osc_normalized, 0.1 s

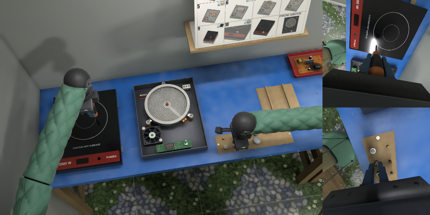R 556 -67 35, 0 -1 -100, 99 -12 0, 14. L 772 468 247, 0 0 -100, 99 -12 0, 29. Base. Camera 105 317 1415, 46 -8 -89, -26 -96 -5

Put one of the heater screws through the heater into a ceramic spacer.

[-0.001, 0.000, -0.004, 0.000, 0.000, 0.000, 0.75, 0.000, 0.000, 0.000, 0.000, 0.000, 0.000, 1.00, 0.000, 0.000, 0.000]
